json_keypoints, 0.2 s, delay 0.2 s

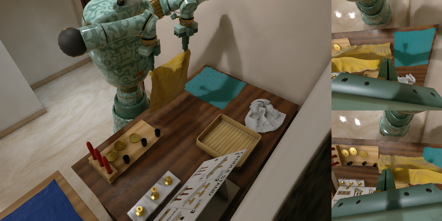R 375 -105 347, -1 0 -100, -29 96 1, 1. L 381 137 349, 0 0 -100, 29 96 0, 2. Base. Camera 980 -650 897, -48 50 -72, 74 67 -2
{"right": {"points": [376.2, -106.0, 467.4, 378.4, -115.8, 347.3, 372.2, -95.2, 347.4]}, "left": {"points": [380.9, 137.1, 469.5, 384.5, 147.0, 349.5, 378.1, 126.2, 349.5]}, "base": [0.0, 0.0, 0.000]}

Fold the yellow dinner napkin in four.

{"right": {"points": [376.2, -106.0, 467.3, 378.7, -116.7, 347.3, 371.9, -94.3, 347.4]}, "left": {"points": [381.0, 137.1, 469.4, 384.4, 146.8, 349.4, 378.3, 126.6, 349.5]}}
